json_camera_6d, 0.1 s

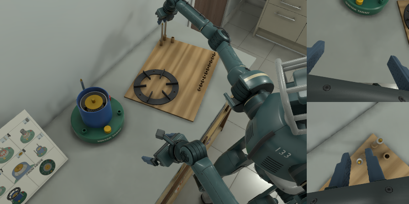R 48 -451 1496, -25 22 94, 85 -42 32, 26. L 13 162 954, -49 8 87, 68 -59 43, 110. Base. Camera 1127, 2 -59 -81
{"right": {"position": [0.048, -0.451, 1.496], "rotation": [-0.468, -0.880, 0.084, 0.848, -0.421, 0.322], "gripper": 0.026}, "left": {"position": [0.013, 0.162, 0.954], "rotation": [-0.545, -0.805, -0.235, 0.682, -0.588, 0.435], "gripper": 0.110}, "base": [0.000, 0.000, 0.000]}

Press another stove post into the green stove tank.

{"right": {"position": [0.047, -0.432, 1.522], "rotation": [-0.470, -0.879, 0.083, 0.848, -0.423, 0.319], "gripper": 0.026}, "left": {"position": [0.013, 0.162, 0.954], "rotation": [-0.545, -0.805, -0.235, 0.682, -0.588, 0.435], "gripper": 0.110}, "base": [0.000, 0.000, 0.000]}
